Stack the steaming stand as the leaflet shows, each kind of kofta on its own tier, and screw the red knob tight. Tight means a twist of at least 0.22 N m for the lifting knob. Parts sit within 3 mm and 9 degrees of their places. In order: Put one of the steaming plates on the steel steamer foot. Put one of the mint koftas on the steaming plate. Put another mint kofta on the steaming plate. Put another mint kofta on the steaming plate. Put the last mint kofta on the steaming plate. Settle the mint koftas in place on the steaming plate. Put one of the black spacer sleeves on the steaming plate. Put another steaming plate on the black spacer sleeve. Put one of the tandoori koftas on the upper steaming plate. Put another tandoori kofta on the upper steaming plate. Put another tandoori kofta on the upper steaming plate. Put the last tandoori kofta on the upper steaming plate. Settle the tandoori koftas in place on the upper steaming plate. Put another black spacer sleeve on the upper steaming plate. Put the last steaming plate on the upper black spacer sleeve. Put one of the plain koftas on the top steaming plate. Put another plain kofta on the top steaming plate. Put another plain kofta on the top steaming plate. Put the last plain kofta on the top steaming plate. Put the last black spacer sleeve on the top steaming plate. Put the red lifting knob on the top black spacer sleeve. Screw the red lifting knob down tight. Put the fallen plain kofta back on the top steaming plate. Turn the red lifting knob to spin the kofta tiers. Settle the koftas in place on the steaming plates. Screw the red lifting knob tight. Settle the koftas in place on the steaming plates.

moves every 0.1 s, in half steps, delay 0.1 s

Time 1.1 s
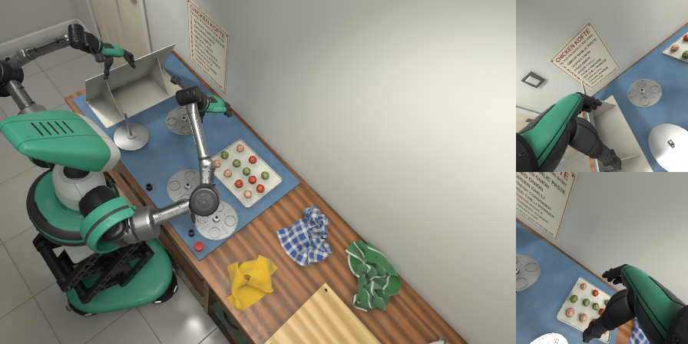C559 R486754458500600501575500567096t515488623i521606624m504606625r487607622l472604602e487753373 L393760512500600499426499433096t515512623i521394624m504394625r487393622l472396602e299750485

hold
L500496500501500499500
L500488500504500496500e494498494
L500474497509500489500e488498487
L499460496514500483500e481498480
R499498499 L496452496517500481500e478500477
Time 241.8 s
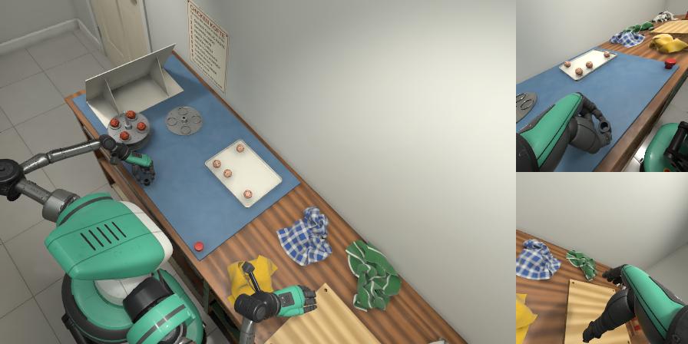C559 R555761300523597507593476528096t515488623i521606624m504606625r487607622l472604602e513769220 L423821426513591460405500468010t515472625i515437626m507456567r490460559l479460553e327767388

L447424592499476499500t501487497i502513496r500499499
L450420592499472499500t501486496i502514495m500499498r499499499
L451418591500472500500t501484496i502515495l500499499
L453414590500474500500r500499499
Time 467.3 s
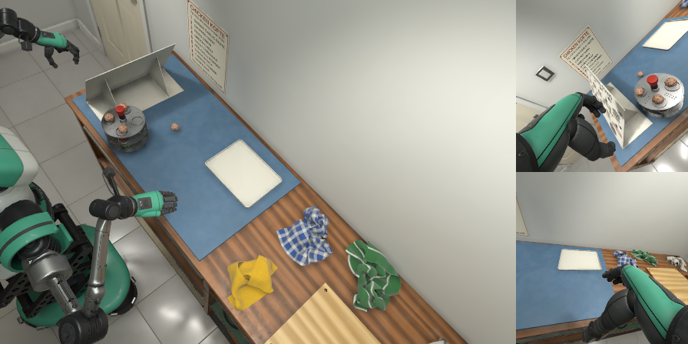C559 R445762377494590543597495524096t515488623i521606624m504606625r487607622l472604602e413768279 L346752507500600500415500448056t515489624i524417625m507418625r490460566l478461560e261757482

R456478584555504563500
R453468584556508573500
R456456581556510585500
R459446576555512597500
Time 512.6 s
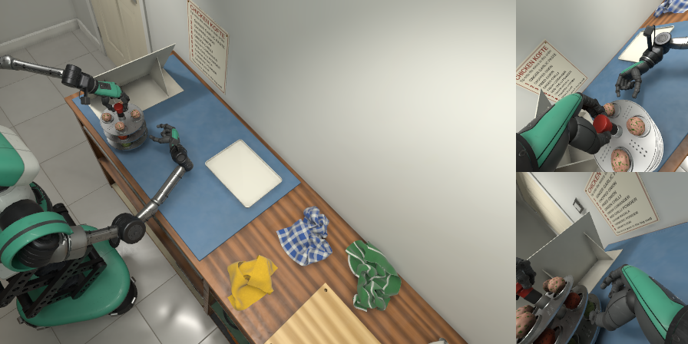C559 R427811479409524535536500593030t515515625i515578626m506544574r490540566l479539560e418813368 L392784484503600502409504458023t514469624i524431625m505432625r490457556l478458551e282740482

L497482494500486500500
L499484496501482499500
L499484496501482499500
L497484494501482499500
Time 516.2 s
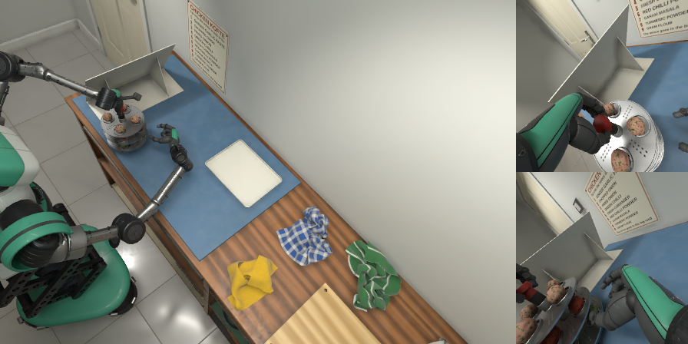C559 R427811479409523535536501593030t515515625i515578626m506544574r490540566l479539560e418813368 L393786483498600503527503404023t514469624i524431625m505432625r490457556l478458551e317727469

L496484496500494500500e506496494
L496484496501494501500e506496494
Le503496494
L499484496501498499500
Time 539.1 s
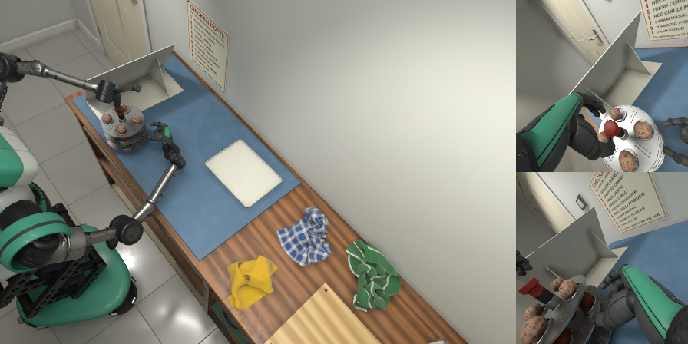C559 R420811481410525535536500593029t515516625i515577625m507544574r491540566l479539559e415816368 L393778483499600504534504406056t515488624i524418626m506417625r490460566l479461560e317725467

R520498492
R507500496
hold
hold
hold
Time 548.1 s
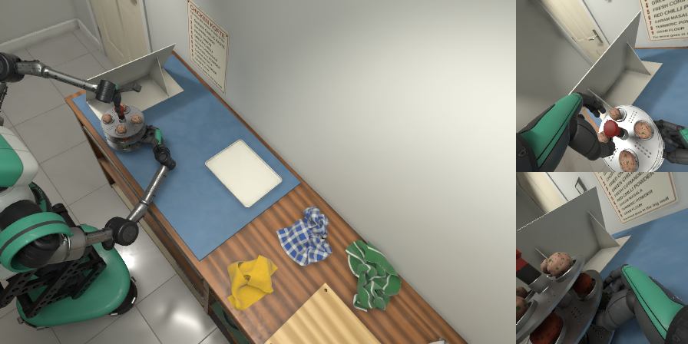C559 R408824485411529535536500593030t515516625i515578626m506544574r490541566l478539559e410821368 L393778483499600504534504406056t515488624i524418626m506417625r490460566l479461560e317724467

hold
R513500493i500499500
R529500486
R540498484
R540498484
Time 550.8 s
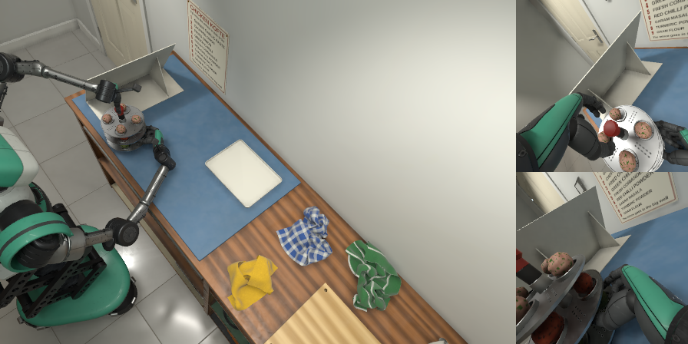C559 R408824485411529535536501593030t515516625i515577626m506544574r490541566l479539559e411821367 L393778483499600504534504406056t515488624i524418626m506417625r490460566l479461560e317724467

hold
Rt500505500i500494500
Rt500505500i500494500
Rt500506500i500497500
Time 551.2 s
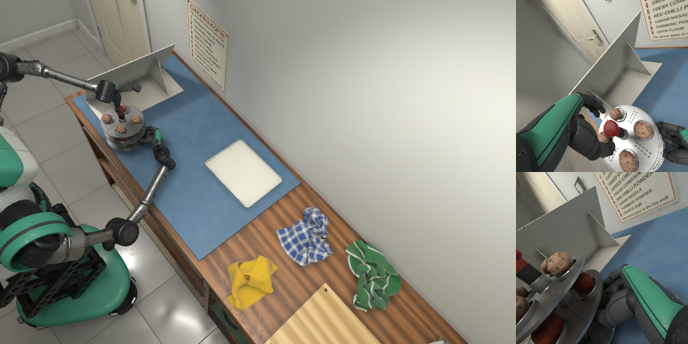C559 R408824485411529535536501593021t515522625i515572626m506543574r490541566l479539559e411821367 L393778483499600504534504406056t515488624i524418626m506417625r490460566l479461560e317724467

Rt501504499i501495499m500500499
Rm500500497r500500498l500500498
Rr500500497
Rt500504499i500496499m500500497l500500498
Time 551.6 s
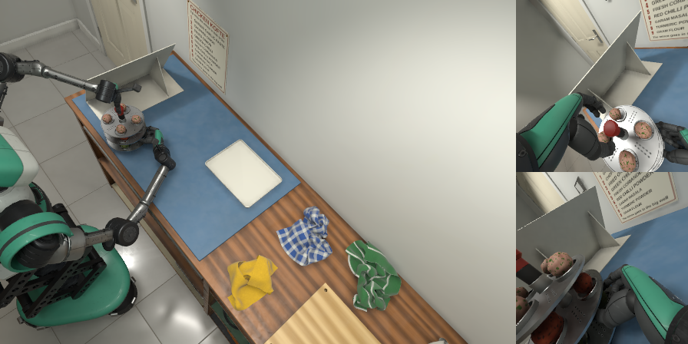C559 R408824485411529535536501593020t515522625i516571626m506544572r490541565l479539558e411821367 L393778483499600504534504406056t515488624i524418626m506417625r490460566l479461560e317724467

hold
Rr500500498l501501499
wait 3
R500498500
R500496500
hold
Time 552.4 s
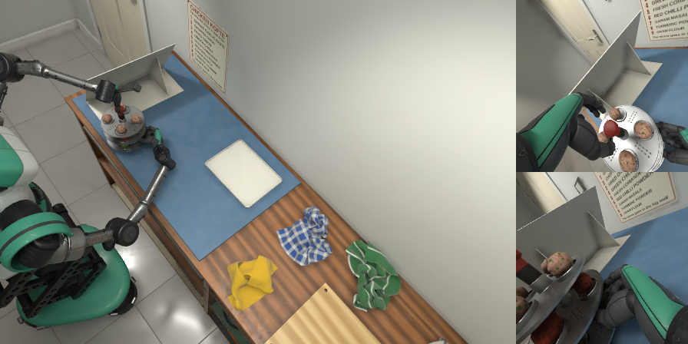C559 R408824485411529535536501593020t515522624i515571625m506543570r490540562l479540556e411821367 L393778483499600504534504406056t515488624i524418626m506417625r490460566l479461560e317724467

hold
R500498500
R501498501
hold
R501500501
hold
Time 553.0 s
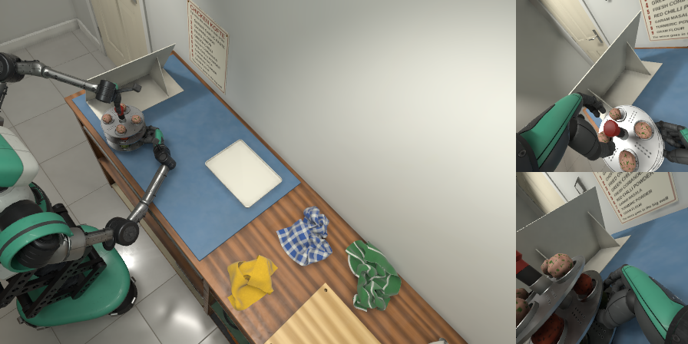C559 R408824485411529535536501593020t515522624i515571625m506543570r490540562l479540556e411820368 L393778483499600504534504406056t515488624i524418626m506417625r490460566l479461560e317724467

R500500500
hold
R499502499
hold
hold
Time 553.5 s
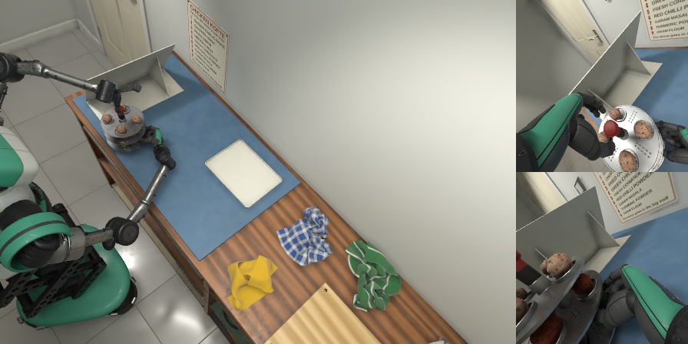C559 R408824485411529535536501593020t515522624i515571625m506543570r490540562l479540556e411820368 L393778483499600504534504406056t515488624i524418626m506417625r490460566l479461560e317724467

Rt501503500i500497500m500500499
Rt500501500i500499500
Rt500499500i500501500m500500501
Rt500499500i500501500m500500501
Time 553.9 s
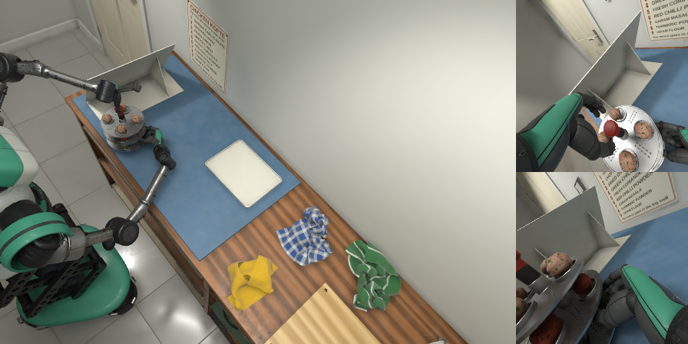C559 R408824485411529535536501593021t515522625i515571626m506544569r490540562l479540556e411820368 L393778483499600504534504406056t515488624i524418626m506417625r490460566l479461560e317724467

Rt500498500i500502500
Rt500497500i500503500
Rt500495500i500505500r500500501
Rm500500502r500500502l500500502
Rm500500503
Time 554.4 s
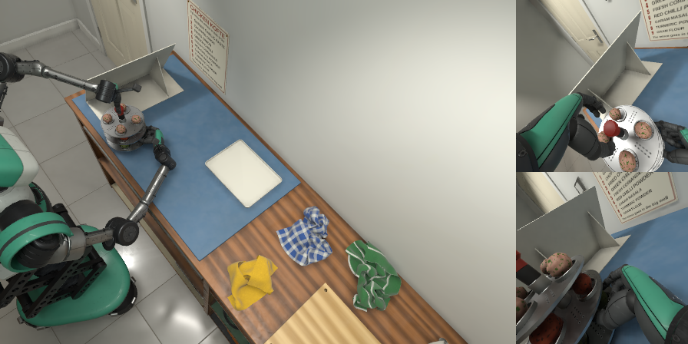C559 R408824485411529535536501593026t515518625i515575626m506543570r490540562l479540556e411820368 L393778483499600504534504406056t515488624i524418626m506417625r490460566l479461560e317724467

Rm500500503r500500502
Rr500500502l500499501
Rm500500501r500500502
Rl500499501
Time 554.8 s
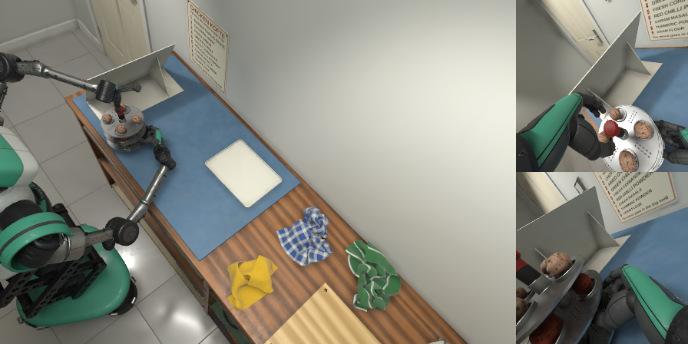C559 R408824485411529535536501593030t515516625i515577626m506543573r490540564l479540558e411820368 L393778483499600504534504406056t515488624i524418626m506417625r490460566l479461560e317724467

hold
hold
R514500495
R529498489
R541498485
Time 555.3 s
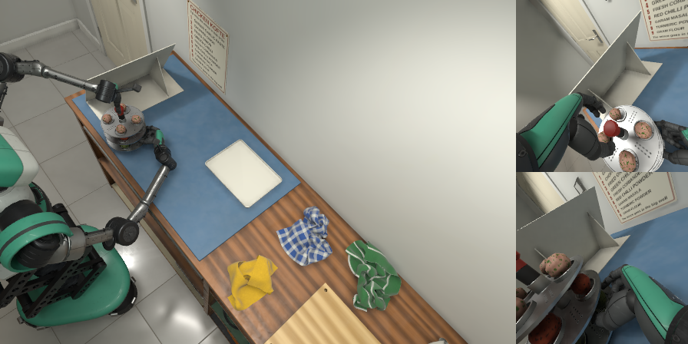C559 R410824484411529535536501593030t515516625i515578626m506543574r490540566l478539559e411820368 L393778483499600504534504406056t515488624i524418626m506417625r490460566l479461560e317724467

R541498482
R543498484
R540496484
R539496485
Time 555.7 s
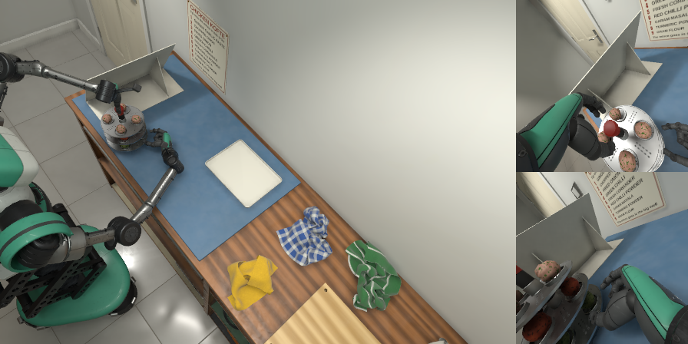C559 R418824481411529535536501593030t515516625i515578626m506543574r490540566l478539559e413818367 L393778483499600504534504406056t515488624i524418626m506417625r490460566l479461560e317724467

R531496487
R520496492
hold
hold
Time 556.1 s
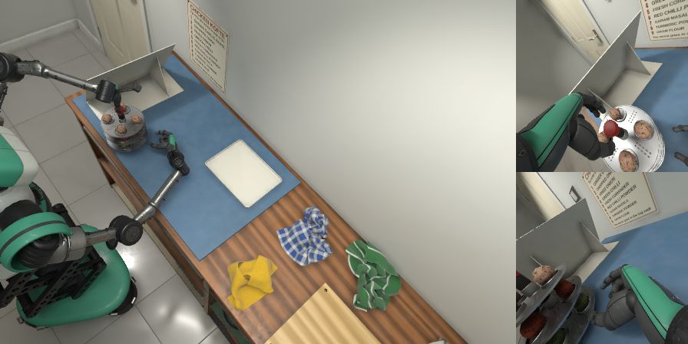C559 R424823479411529535536501593030t515516625i515578626m506543574r490540566l478539559e415816367 L393778483499600504534504406056t515488624i524418626m506417625r490460566l479461560e317724467

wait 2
R500480500
R500458500499500499500
R500438500499500496500
R499432499497500494500
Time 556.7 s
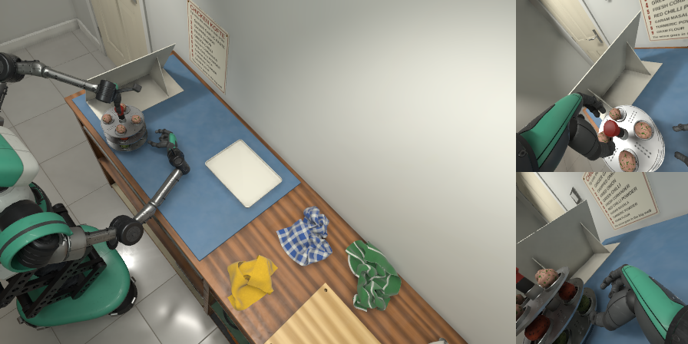C559 R424820479411529534536501593030t515516625i515578626m506543574r490540566l478539559e416815367 L393778483499600504534504406056t515488624i524418626m506417625r490460566l479461560e317724467

R500428497497500491500
R500428497497500489500
R497436497495500483500
R493442498492500480500e526464498
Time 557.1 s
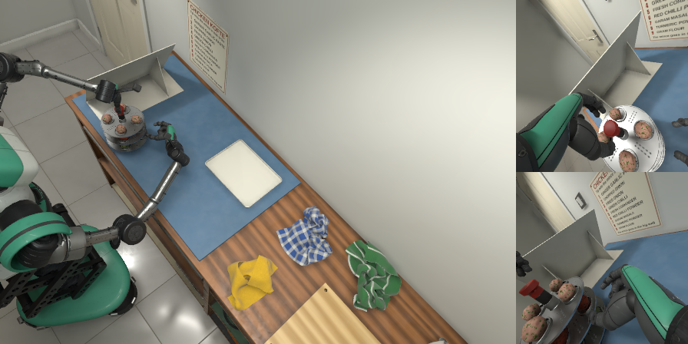C559 R424806479413535534536500593030t515516625i515578626m506543574r490540566l478539559e420811367 L393778483499600504534504406056t515488624i524418626m506417625r490460566l479461560e317724467

R477460505493498481500e518472499
R463476511496498487500
R446492519
R440496521
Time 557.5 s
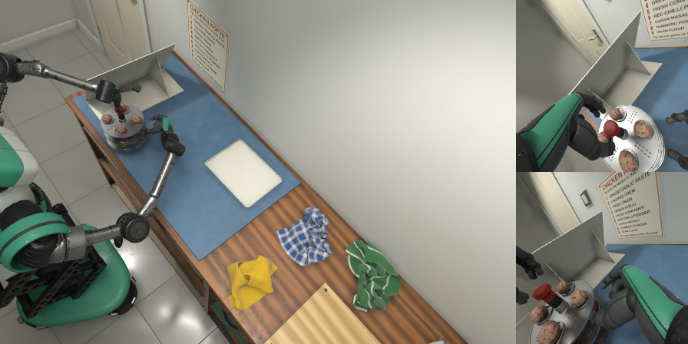C559 R420798479417546532536500593030t515516625i515578626m506543574r490540566l478539559e423806367 L393778483499600504534504406056t515488624i524418626m506417625r490460566l479461560e317725467

R444502520500500500500
R457500516
R476500509
hold
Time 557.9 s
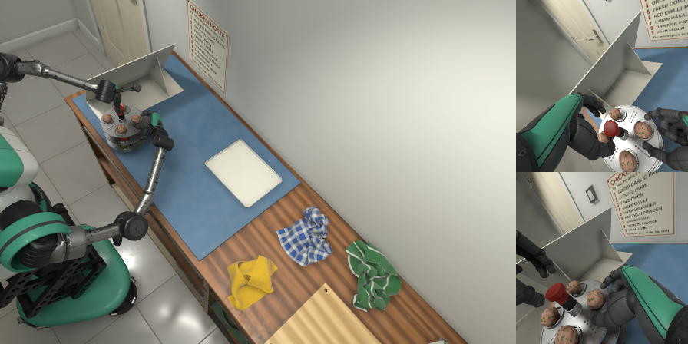C559 R409798483418547531536500593030t515516625i515578626m506543574r490540566l478539559e421807369 L393778483499600504534504406056t515488624i524418626m506417625r490460566l479461560e317725467

hold
Rt500503500i500496500
Rt500506500i500494500
Ri500494500
Rt500505500i500494500
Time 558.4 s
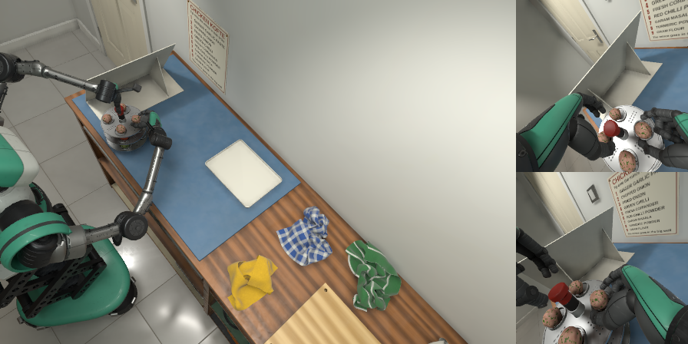C559 R408798484418547531536500593026t515518625i515575626m506543574r490540566l478539559e421808369 L393778483499600504534504406056t515488624i524418626m506417625r490460566l479461560e317725467

Rt500505500i500494500
Rt500501499i500497499
Rt500504499i500495499m500500499r500500499l501500499
Ri500496499m500500497r500500497l501501498
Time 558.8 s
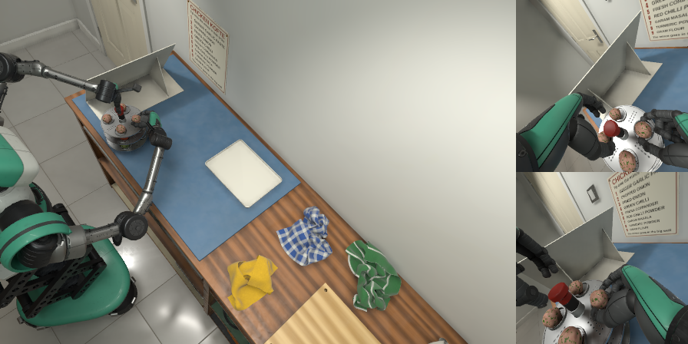C559 R408798484418547532536500593021t515521625i515571626m506543574r490540566l478539559e421808369 L393778483499600504534504406056t515488624i524418626m506417625r490460566l479461560e317725467

Rt500506499i500495499
Rm500500497r500500497l500501498
hold
hold
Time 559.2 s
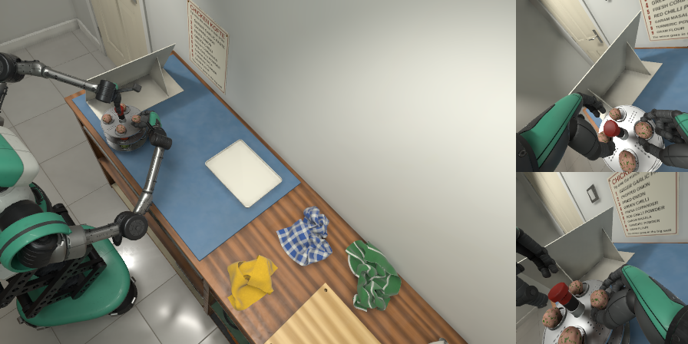C559 R408798484418547531536500593020t515521624i515570625m506543571r490540563l479540557e421808369 L393778483499600504534504406056t515488624i524418626m506417625r490460566l479461560e317725467

R500498500
R500496500
hold
R499496501
R497496503
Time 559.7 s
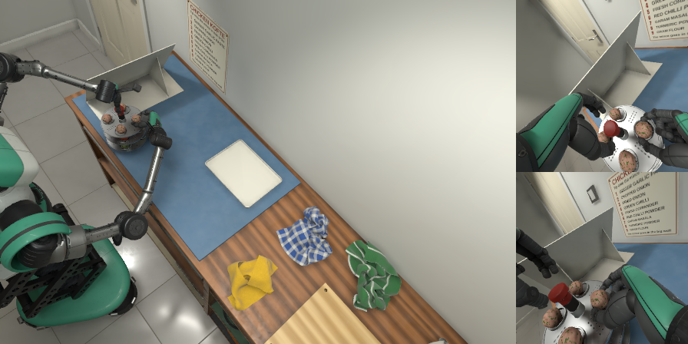C559 R408798484418547531536500593020t514522624i515570625m506543570r490540562l479540556e421807369 L393778483499600504534504406056t515488624i524418626m506417625r490460566l479461560e317725467

R498498504
R498498504
R498500504
hold
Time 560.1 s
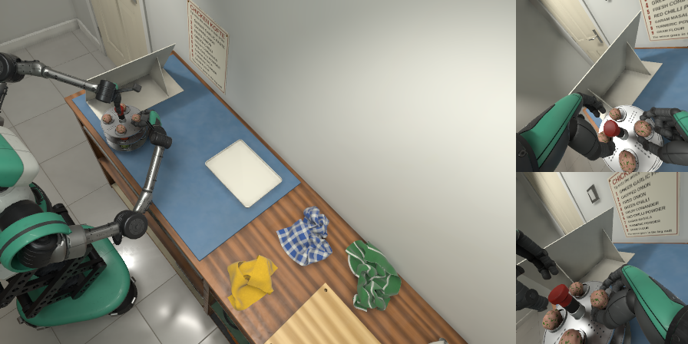C559 R408797485418547531536500593020t514522624i515570625m506543570r490540562l479540556e421807370 L393778483499600504534504406056t515488624i524418626m506417625r490460566l479461560e317725467

R499500501
R499500501
hold
R500502500
hold
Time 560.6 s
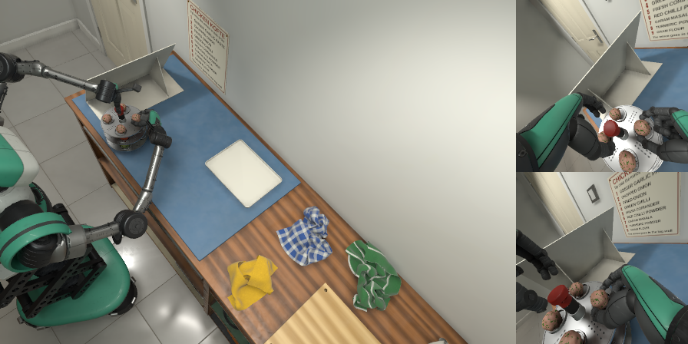C559 R408798485418547531536500593020t514522624i515570625m506543570r490540562l479540556e420807370 L393778483499600504534504406056t515488624i524418626m506417625r490460566l479461560e317725467

hold
Rt500504500i500496500
Rt500501500i500499500
Rt500499500i500501500
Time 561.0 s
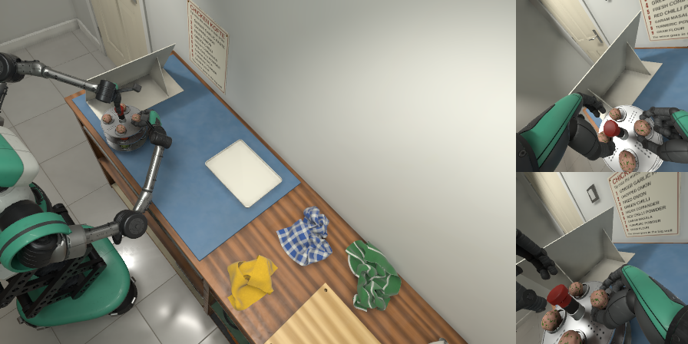C559 R408798485418547531536500593020t514521624i515570626m506543570r490540562l479540556e420807370 L393778483499600504534504406056t515488624i524418626m506417625r490460566l479461560e317725467

Rt500499500
Rt500498500i500502500
Rt500497500i500502500
Rt500495500i500506500m500500501r500500501
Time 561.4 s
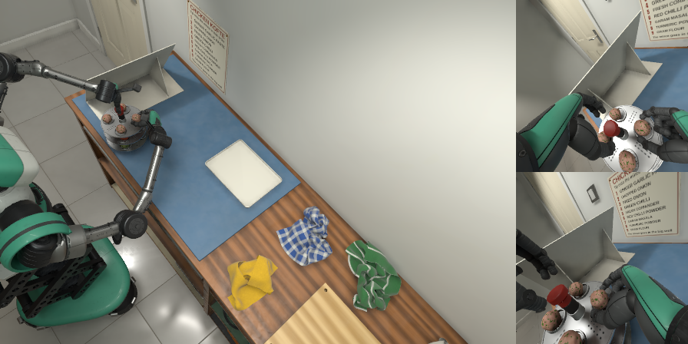C559 R408798485418547531536500593023t514520625i515572626m506543570r490540562l479540556e420807370 L393778483499600504534504406056t515488624i524418626m506417625r490460566l479461560e317725467

Rt500497500i500505500m500500502r500500502l500500502
Rm500500503l500499502
Rt501500500m500500503r500500502l500499502
Rr500500502
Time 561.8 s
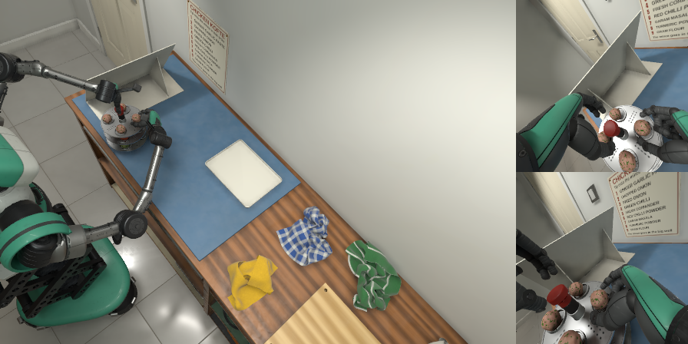C559 R408798485418547531536500593029t514516625i515577626m506543572r490540564l478539558e420807370 L393778483499600504534504406056t515488624i524418626m506417625r490460566l479461560e317725467

Rl501500501
Rm500500501
Rr500500501
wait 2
R517496492
R537492481500502500500
R549484470499508499500
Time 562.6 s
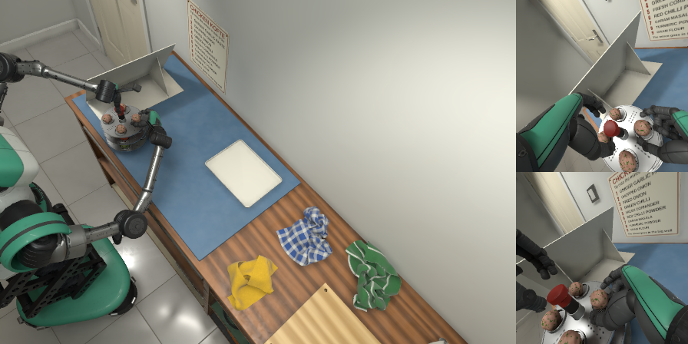C559 R409798485418547531536500593029t515516625i515578626m506543574r490540566l479539559e421807370 L393778483499600504534504406056t515488624i524418626m506417625r490460566l479461560e317725467

R545476463499516496500
R526474461499522496500
R509478461499526496500
R495486463496528496500
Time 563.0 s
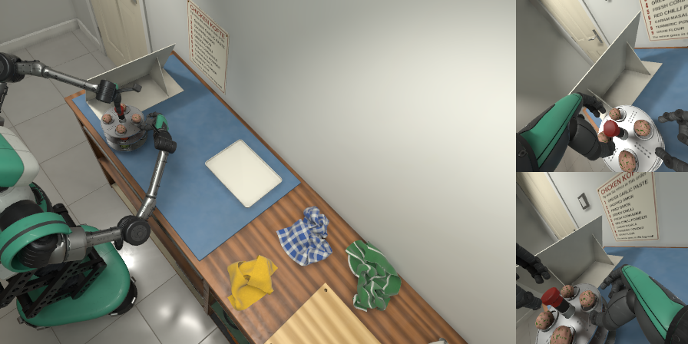C559 R418794478422549539545500589029t515516625i515578626m506543574r490540566l479539559e425807363 L393778483499600504534504406056t515488624i524418626m506417625r490460566l479461560e317725467

R489488466496528496500
R484490469497528497500
R482492470497528497500e509502458
R481494471499528499500
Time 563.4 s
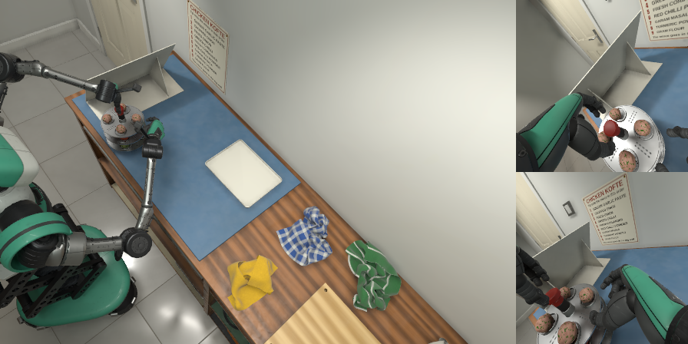C559 R416791472433552552562500579029t515516625i515578626m506543574r490540566l479539559e427809353 L393778483499600504534504406056t515488624i524418626m506417625r490460566l479461560e317725467

R481494471499526499500
R477496473499526499500
R475496474499528499500
R474498475500528500500
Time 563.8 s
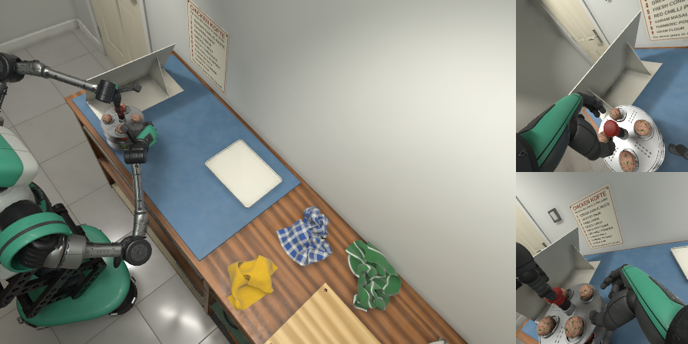C559 R413790466445553564576500565029t515516625i515578626m506543574r490540566l479539559e428810347 L393778483499600504534504406056t515488624i524418626m506417625r490460566l479461560e317724467

R474498478500528500500
R472500480500528500500
R472500480501530501500
R471502481501528501500
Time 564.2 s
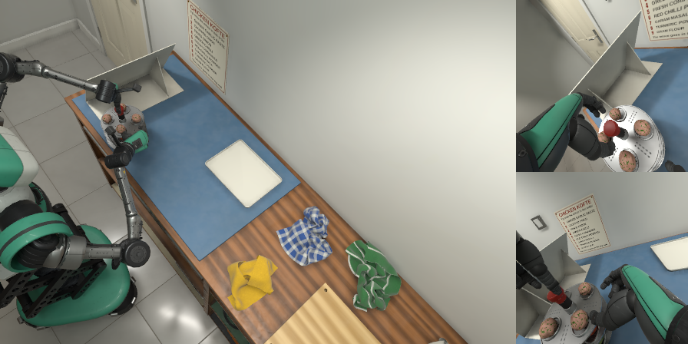C559 R408790462459553574587500549029t515516625i515578626m506543574r490540566l479539559e426813346 L393778483499600504534504406056t515488624i524418626m506417625r490460566l479461560e317724467

R469502482503528500500
R468502484503528500500
R466504485504528502500e484510532
R468506489504528502500e482508536
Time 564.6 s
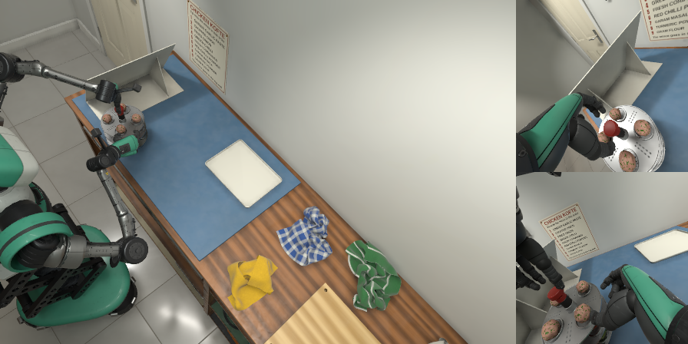C559 R403791459474552582595500530029t515516625i515578626m506543574r490540566l479539559e422817350 L393778483499600504534504406056t515488624i524418626m506417625r490460566l479461560e317724467

R468508492503528500500e479508542
R468510498503528500500e472508546
R467512504503528500500e471508547
R474514514503522500500e474506542
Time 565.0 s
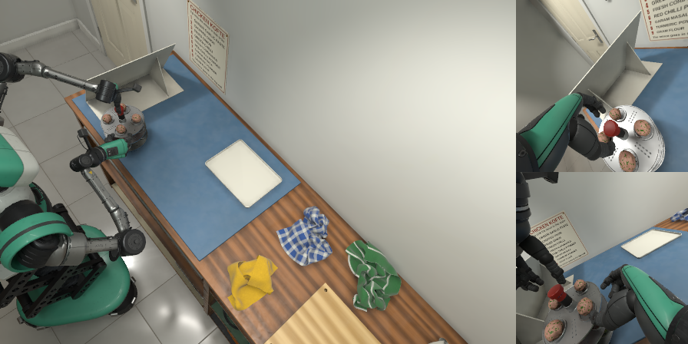C559 R398792457490549587599500511029t515516625i515578626m506543574r490540566l479539559e418819357 L393778483499600504534504406056t515488624i524418626m506417625r490460566l479461560e317725467

R483514519503514500500e480504531
R493510515
hold
hold
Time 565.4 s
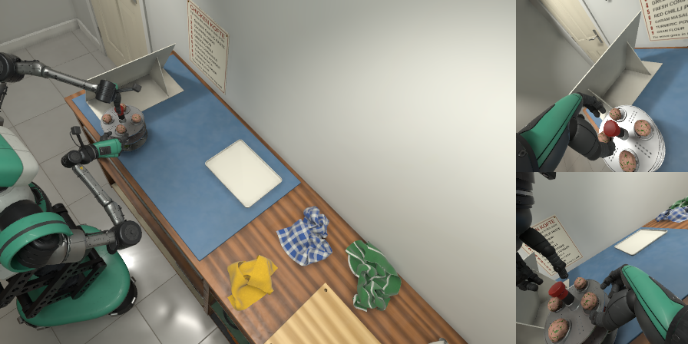C559 R394795460500547588600500500029t515516625i515578626m506543574r490540566l479539559e414820364 L393778484499600504534504406056t515488624i524418626m506417625r490460566l479461560e317724467

R499500499
hold
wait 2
R501506510
R501514521
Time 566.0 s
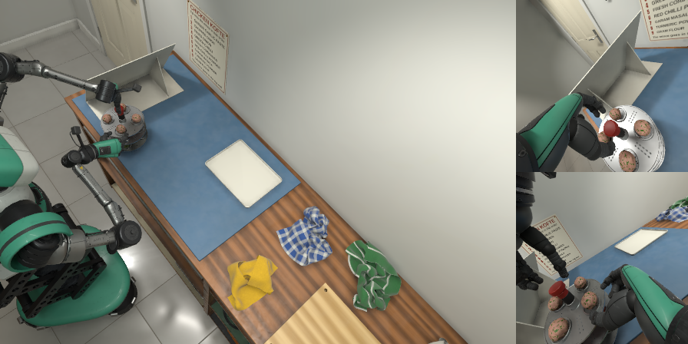C559 R394795460500547588600500500029t515516625i515578626m506543574r490540566l479539559e414820364 L393778483499600504534504406056t515488624i524418626m506417625r490460566l479461560e317724467

R499516528
R501514530
R501508530
R499502525
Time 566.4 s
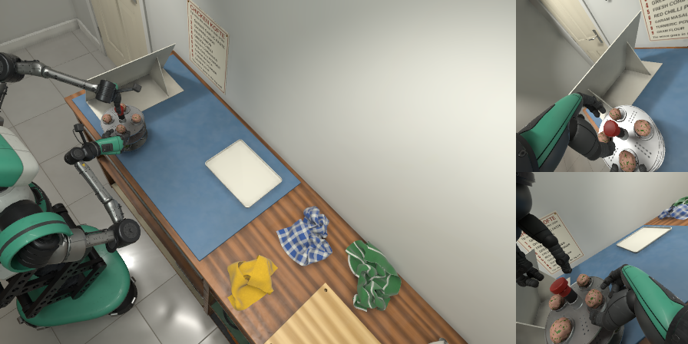C559 R394798466500548588600500500029t515516625i515578626m506543574r490540566l479539559e413820365 L393778484499600504534504406056t515488624i524418626m506417625r490460566l479461560e317724467

R498498516
hold
R500500500
Rt500503500i500496500
Rt500505500i500494500
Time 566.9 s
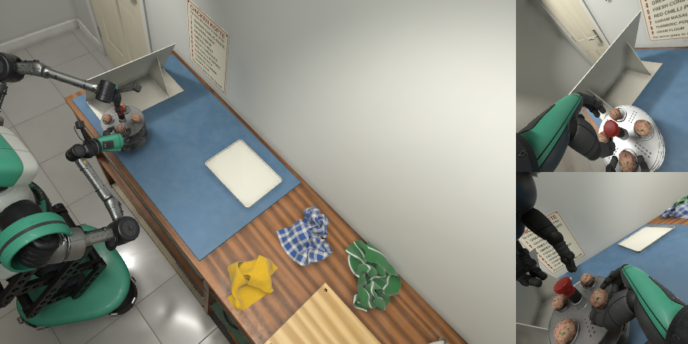C559 R394798469500547588600500500029t515516625i515578626m506543574r490540566l479539559e412820367 L393778483499600504534504406056t515488624i524418626m506417625r490460566l479461560e317724467

Rt500505500i500494500
Rt500505500i500494500
Rt500505500i500494500
Rt500504500i500493500
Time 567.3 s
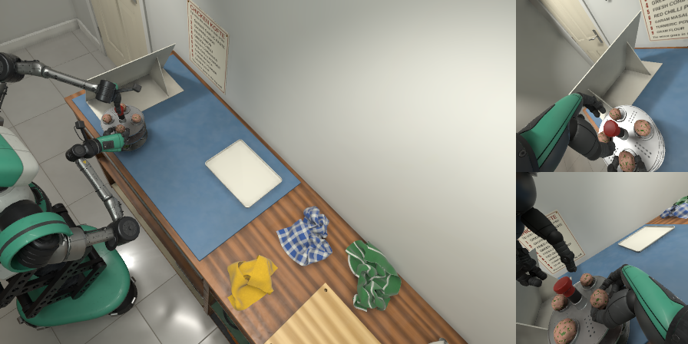C559 R394798469500547588600500500020t515522625i515571626m506543574r490540566l479539559e412820367 L393778483499600504534504406056t515488624i524418626m506417625r490460566l479461560e317724467

Rt500502499i500496499
Rt500503499i501495499m500500498r500500498l500500499
Rt500504499m500500497r500500497l500500498
Ri500497499
